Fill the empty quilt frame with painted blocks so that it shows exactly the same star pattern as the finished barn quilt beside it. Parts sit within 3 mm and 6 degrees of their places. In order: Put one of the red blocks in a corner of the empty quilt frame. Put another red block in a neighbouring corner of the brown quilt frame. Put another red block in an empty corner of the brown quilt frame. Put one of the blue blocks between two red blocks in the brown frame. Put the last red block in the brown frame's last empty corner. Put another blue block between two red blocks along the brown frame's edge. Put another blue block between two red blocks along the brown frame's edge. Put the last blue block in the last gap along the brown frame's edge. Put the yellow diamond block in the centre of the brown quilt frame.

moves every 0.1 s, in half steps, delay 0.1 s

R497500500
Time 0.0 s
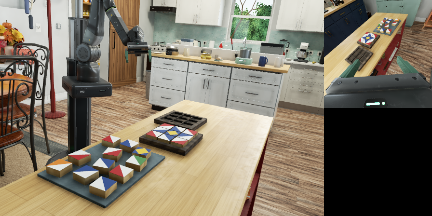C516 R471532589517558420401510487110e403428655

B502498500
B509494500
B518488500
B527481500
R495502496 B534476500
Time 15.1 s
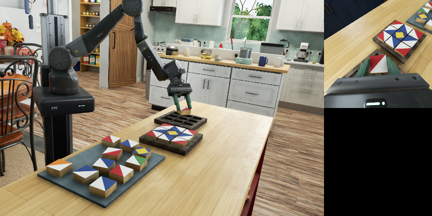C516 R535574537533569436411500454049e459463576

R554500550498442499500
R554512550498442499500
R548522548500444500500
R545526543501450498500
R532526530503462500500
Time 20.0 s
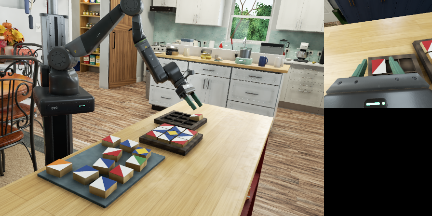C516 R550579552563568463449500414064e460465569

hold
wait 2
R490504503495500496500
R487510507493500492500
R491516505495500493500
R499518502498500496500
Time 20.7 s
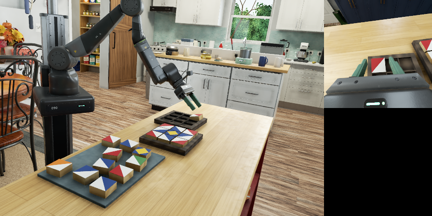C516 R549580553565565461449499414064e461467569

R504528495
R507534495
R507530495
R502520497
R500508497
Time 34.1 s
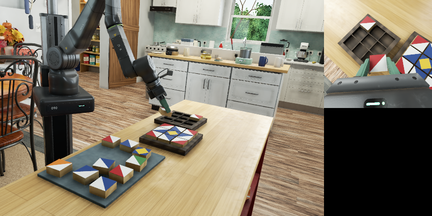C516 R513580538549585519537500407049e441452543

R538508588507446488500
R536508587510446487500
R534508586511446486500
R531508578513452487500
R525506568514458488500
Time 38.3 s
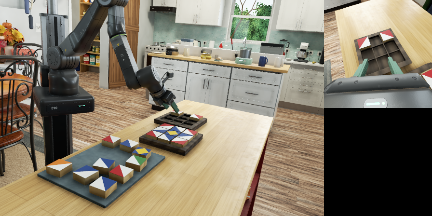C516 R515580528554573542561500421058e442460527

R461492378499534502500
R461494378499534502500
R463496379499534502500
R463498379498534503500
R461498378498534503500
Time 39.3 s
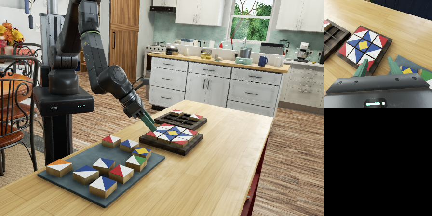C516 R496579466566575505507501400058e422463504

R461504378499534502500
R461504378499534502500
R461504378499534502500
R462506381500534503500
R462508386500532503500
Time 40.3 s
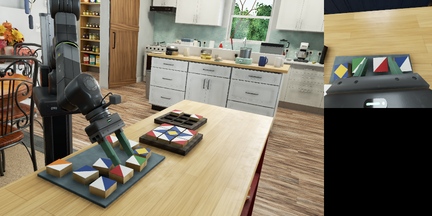C516 R479583412558577473457500410058e412478488

hold
hold
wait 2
R503498502
hold
hold
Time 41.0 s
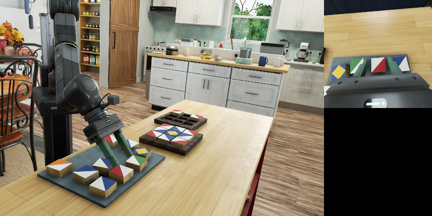C516 R480583412558576472457500410058e412478488

hold
R500512503
R500524503
R500532503
R500530503
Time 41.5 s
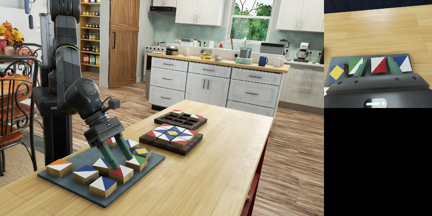C516 R480587412558577472457500410058e413480486

R499526504
R500518503
R499510502
hold
R499500502
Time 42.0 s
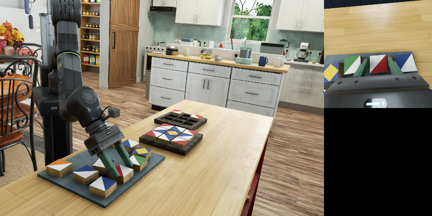C516 R480592412558576472457500410058e414483485

hold
R500498503500500500480
hold
hold
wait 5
R499482502
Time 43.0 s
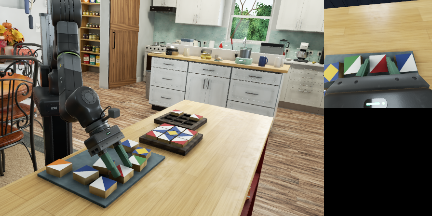C516 R480592412558577472457500410049e414483485

R501462506
R506442528500502503500
R514438560503502505500
R524452593504502508500
R529472615505502509500
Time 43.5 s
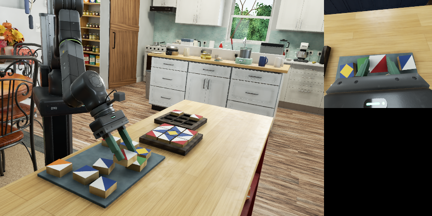C516 R483580423555579472455500411049e415470494

R533486626506502512500
R534490628506502512500
R533494630505502509500
R531498629507502508500
R532500627505502507500
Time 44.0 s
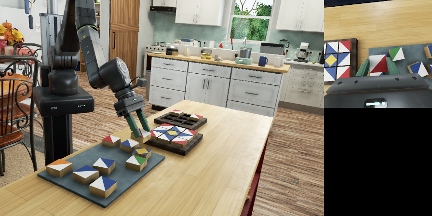C516 R493577460546585475453500412049e423458511

R532500627505500507500
R529502628503500505500
R531504626502502504500
R532506627
R531506626502502501500e528488555
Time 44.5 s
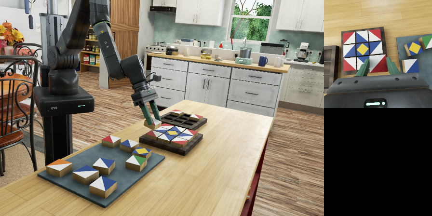C516 R501579490543587476452500412049e431452528

R531506626501502498500
R530506623498502496500
R530508620495502493500
R528508616495502491500
R527510611494502485500
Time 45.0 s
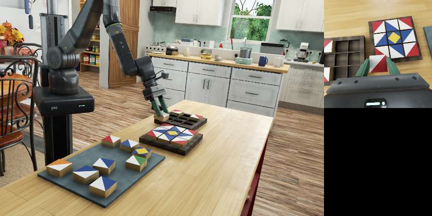C516 R509581523545585473450499414049e440451544

R526510607491502483500
R520508584492500484500
R511504557493500487500
R503502528496500492500
R500500510
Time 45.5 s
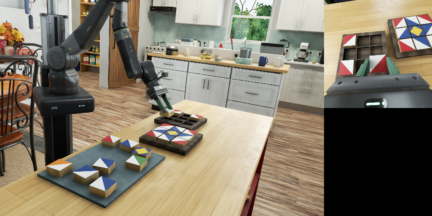C516 R513583542555577467449500414049e447454556

hold
hold
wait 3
R497498498
hold
hold
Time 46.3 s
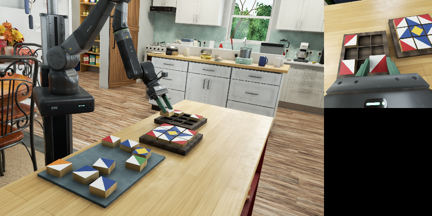C516 R514584542555577467449500414049e447454555

R497498500
hold
R497502500
R498512499
R500522500
R500524500
R499520502
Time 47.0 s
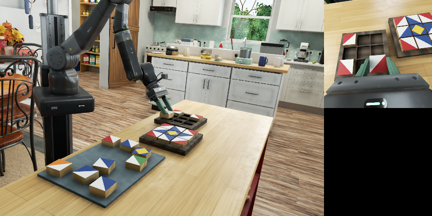C516 R514587542555577467449500414049e450457554

R497516500
R497514500
R498510499
R498506499500500500510
R497502500500500500509
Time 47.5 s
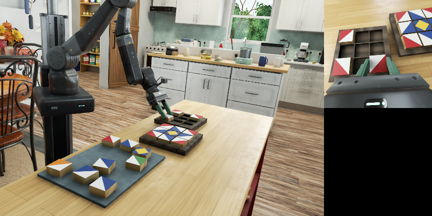C516 R514591542555577467449500414049e453459553

hold
hold
hold
hold
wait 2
R500482500
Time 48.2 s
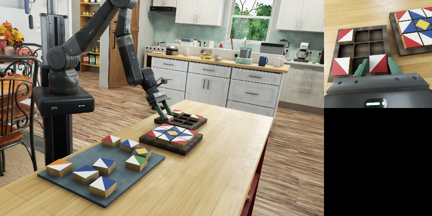C516 R514591542555577467449500414058e453460553

R497466495500502497500
R482456465500512497500
R466458430498522499500
R455466401498532499500
R448476388498538499500
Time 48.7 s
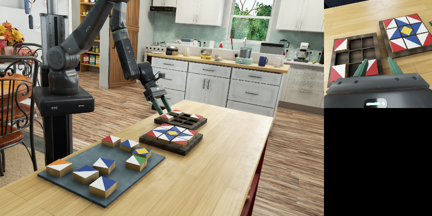C516 R508582529551576459437500422058e445453550

R445484383497540498500
R443488381497540498500
R444490380497540498500
R444492380496540499500
R444496380496542499500
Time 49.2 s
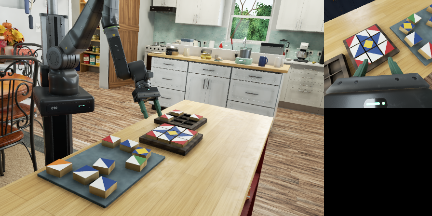C516 R494579497534574442414500450058e439452539

R443496381496542499500
R443498381496540499500
R443498381496540499500
R445500383497540500500
R445500383497542500500
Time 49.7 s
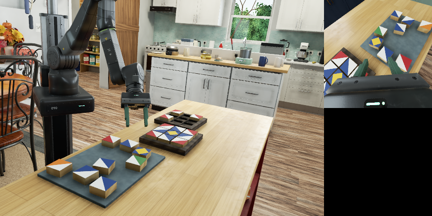C516 R480579465511572432401500484058e437456527

R446500384496542499500
R445502385494540501500
R445504385494540501500
R445504385496540502500
R447506387497540500500
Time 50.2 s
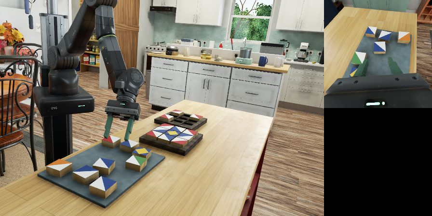C516 R464580432482570431403500524058e437466514

R448508388497538500500
R450508395496536502500
R456508407496532502500
R468506431496524502500
R481504457497516500500
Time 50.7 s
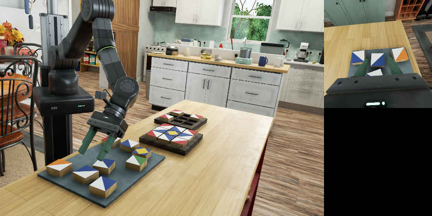C516 R453582409464569437413500549058e437480501

R490502480
R497500495
R499498502499500502500
hold
hold
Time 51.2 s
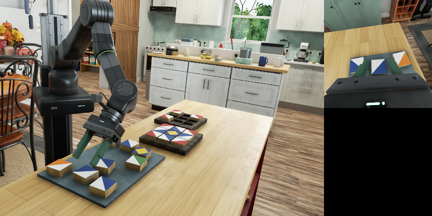C516 R452583406462568438415500552058e437482500

hold
hold
hold
R500498503
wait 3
R499510502
R500524503
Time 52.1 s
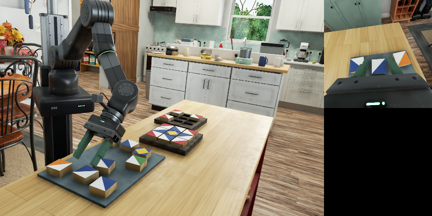C516 R453583407462568438415500552058e437483500

R500530503
R499530502
R499524502
R499518502
R499510502
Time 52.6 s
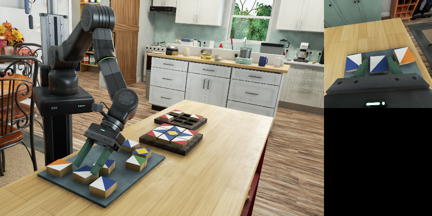C516 R453590407462568438415500552058e439487498

hold
R499500502
R499500502500500500480
hold
hold
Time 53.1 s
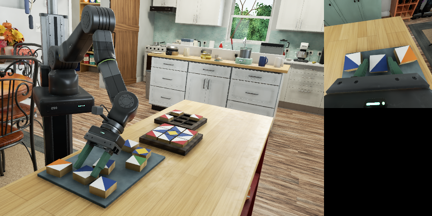C516 R453592407462568438415500552058e439488497

hold
hold
hold
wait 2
R499480502
R501462506
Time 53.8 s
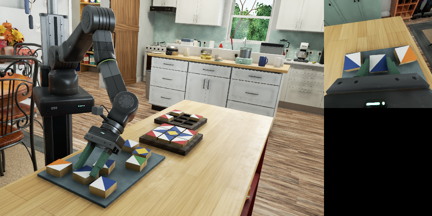C516 R453591407462568438415500552049e439487498

R511446524500494500500
R526442548500486500500
R543452577500478500500
R555472599500472500500
R560484608500468500500
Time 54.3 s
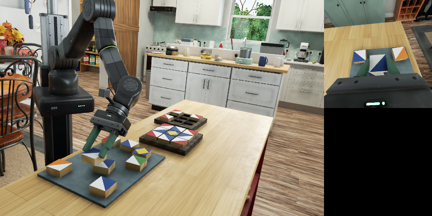C516 R461579422472568432408500538049e439472509

R561490609501466498500
R563492611501466498500
R563494611500466500500
R562496612500466500500
R562500612501466498500
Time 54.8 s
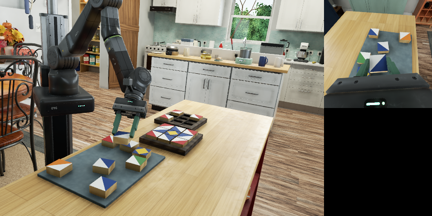C516 R478577451494568427400500508049e442462525

R562500612501466498500
R563500611500466500500
R565500612500466500500
R563502613502466501500
R563502613503466500500
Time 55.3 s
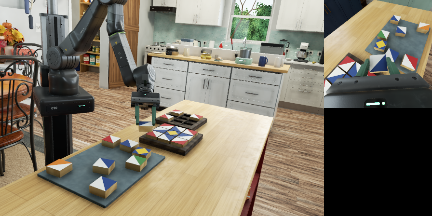C516 R495577481516568429403499477049e446458539

R563502613501466498500
R563504613500466500500
R563506613500466500500
R563506613501466498500
R563506613501464498500
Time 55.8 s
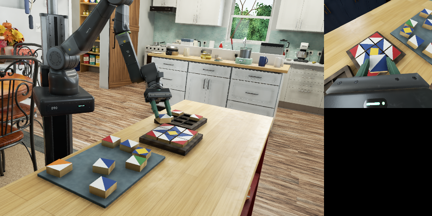C516 R513579512537568437414500449049e451457553

R563506613500464500500
R563506613500466500500
R565508615501466498500
R563510613501466498500
R558510607501468498500
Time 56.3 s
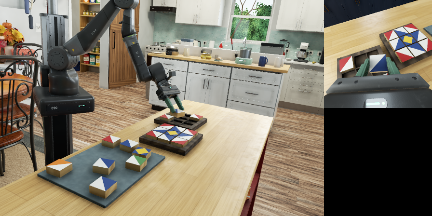C516 R530581542555568452434500425049e456461566

R553510595501470498500
R538508571500478500500
R524504544500486500500
R511500521500492500500
hold
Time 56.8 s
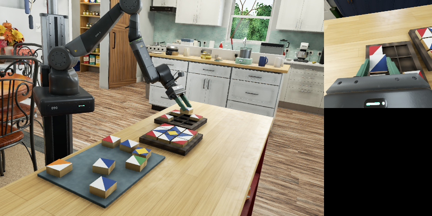C516 R539583559562568462448500414049e459464572

hold
hold
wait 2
R497498498
hold
hold
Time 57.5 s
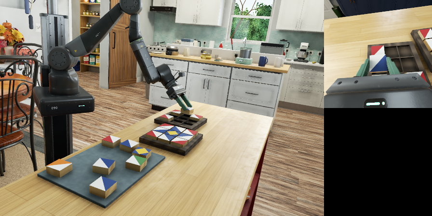C516 R539583558562568462449500414049e459464572

hold
R497510500
R494520501
R496524499
R497520500
R497516500
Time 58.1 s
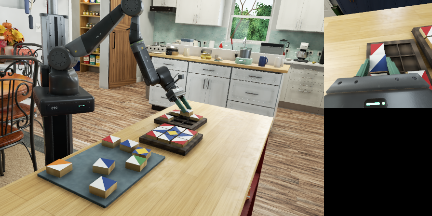C516 R539588558562568462449500414049e462467572

R497514500
R498512499
R498508499500500500510
R497502500500500500509
R497500500
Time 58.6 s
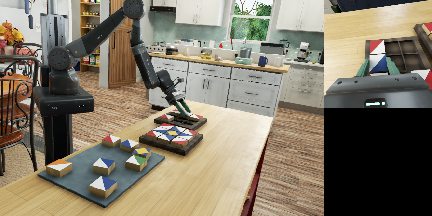C516 R539591559563568463449500414049e463469571

hold
hold
hold
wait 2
R498482499
R494466495500502500500
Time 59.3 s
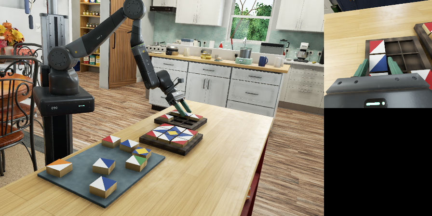C516 R539591559562569463449500414058e463468571

R472454471500512500500
R447456441500526500500
R429464416500536500500
R420476404502542501500
R415484398502546501500
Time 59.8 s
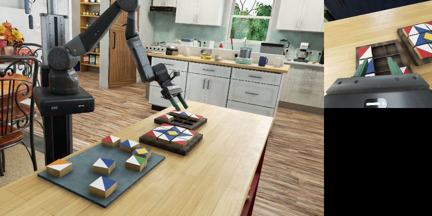C516 R528581545554569451433500426058e455459568

R411488397500546500500
R411492397500546500500
R411494397502546501500
R411496397500546503500
R411498397499548502500
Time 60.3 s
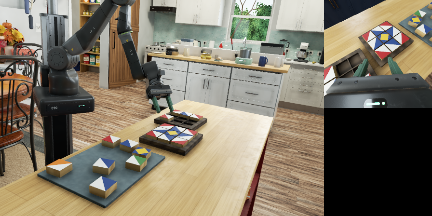C516 R503579515527570434407500463058e449455559

R412500398500548500500
R411502400502546501500
R411504400502544501500
R413506401500544500500
R413506401500546500500
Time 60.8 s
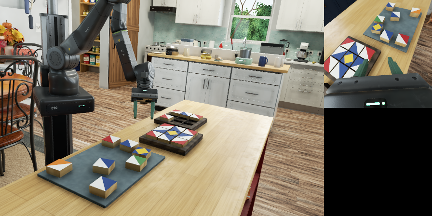C516 R482579491500571430400500499058e446456545

R414508402500546500500
R419510409500542500500
R428510420500536500500
R447508441500528500500
R466506463500518500500
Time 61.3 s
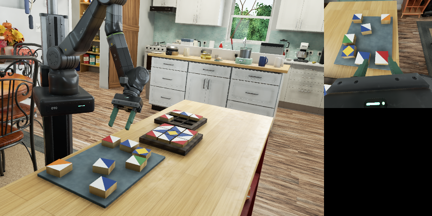C516 R461582466474572436407500537058e443460530

R482502484
hold
hold
hold
hold
hold
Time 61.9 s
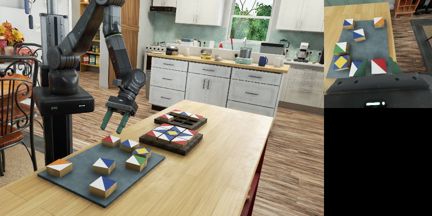C516 R459583464472572436408500540058e443461529

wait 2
R500512503
R500524503
R500530503
R499530502
R497524500
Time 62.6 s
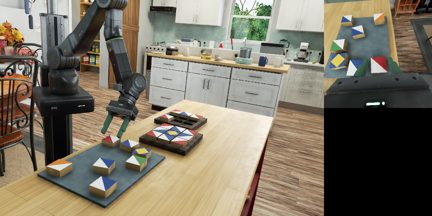C516 R459589464472572436408500540058e446465527

R496518502
R499510502
R499506502
hold
hold
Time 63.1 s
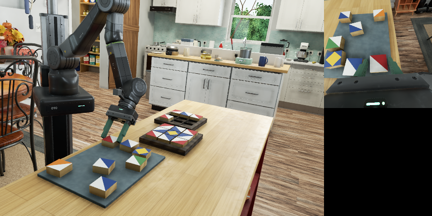C516 R459592465472572436408500540058e447467525

R497498500500500500480
hold
hold
hold
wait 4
R499480502
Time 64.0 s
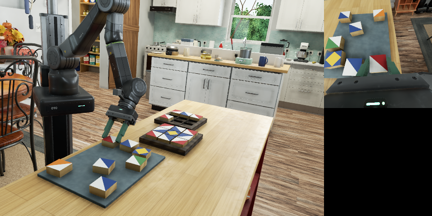C516 R459592464472572436408500540049e447467525

R502460504
R521442519500488500500
R544436537500476500500
R573448560498460499500
R595470577498448499500
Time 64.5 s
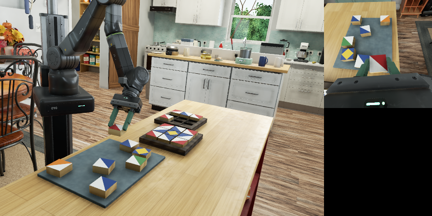C516 R468579472483572432403500524049e443457536

R607486587500442500500
R609494588503442500500
R609498588501440498500
R609502591501440498500
R609508591501440498500
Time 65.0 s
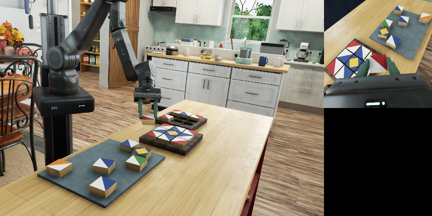C516 R498577495520572433404500472049e446455547

R609510591501440498500
R609512591500438500500
R608514590500440500500
R603518586503444500500
R592518577503448500500
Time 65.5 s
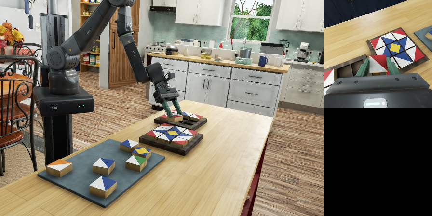C516 R526581519551572452432499427049e452460551

R567514558501460498500
R543510536501474498500
R519504518
R505500504500496500500
R500498500
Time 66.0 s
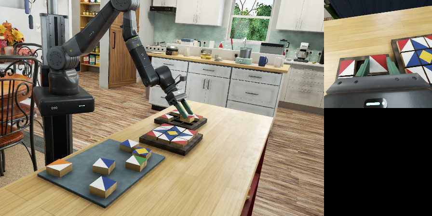C516 R537583528559572464449500414049e455463550

hold
R497500500
R497508500500498500500
R497518500
R498522499
